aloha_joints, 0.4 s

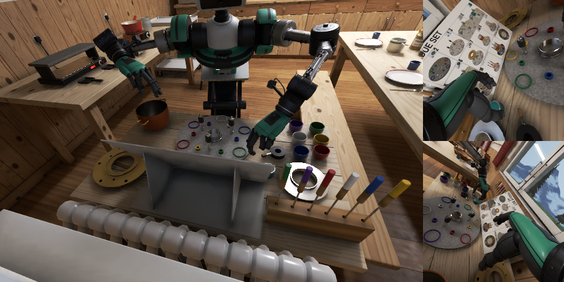R joints 79 76 -42 107 113 -65 -28, 545 -250 944, 14 21 -97, 55 79 25, 96, tips 15 -12 123, 23 106 124, 6 106 125, -10 40 67, -21 39 60. L joints 114 41 -103 73 118 -51 -35, 673 153 799, -1 0 -100, -54 84 0, 61, tips 15 -9 125, 24 -85 125, 6 -85 125, -10 -40 66, -21 -39 60. Torso joints 115. Base. Camera 1156 61 1261, -73 -12 -67, -9 99 -7
[1.987, 0.718, -1.799, 1.271, 2.059, -0.886, -0.618, 0.64, 0.015, -0.009, 0.125, 0.024, -0.085, 0.125, 0.006, -0.085, 0.125, -0.010, -0.040, 0.066, -0.021, -0.039, 0.060, 1.379, 1.324, -0.734, 1.862, 1.970, -1.128, -0.494, 1.00, 0.015, -0.012, 0.123, 0.023, 0.106, 0.124, 0.006, 0.106, 0.125, -0.010, 0.040, 0.067, -0.021, 0.039, 0.060, 0.115, 0.000, 0.000, 0.000]

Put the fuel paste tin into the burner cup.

[1.927, 0.635, -1.777, 1.054, 2.053, -0.876, -0.621, 0.64, 0.015, -0.008, 0.125, 0.024, -0.085, 0.125, 0.006, -0.085, 0.125, -0.010, -0.040, 0.067, -0.021, -0.039, 0.059, 1.379, 1.325, -0.734, 1.862, 1.970, -1.129, -0.494, 1.00, 0.015, -0.012, 0.123, 0.023, 0.106, 0.124, 0.006, 0.106, 0.125, -0.010, 0.040, 0.066, -0.021, 0.039, 0.060, 0.115, 0.000, 0.000, 0.000]
